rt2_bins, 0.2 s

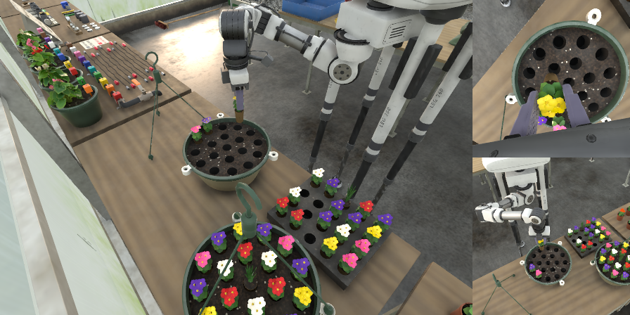R 669 29 1110, -1 0 -100, 26 97 0, 33. Base. Camera 910 635 1557, -23 -64 -73, -92 39 -5

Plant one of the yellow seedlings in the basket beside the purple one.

0 141 96 127 129 128 128 182 128 128 128
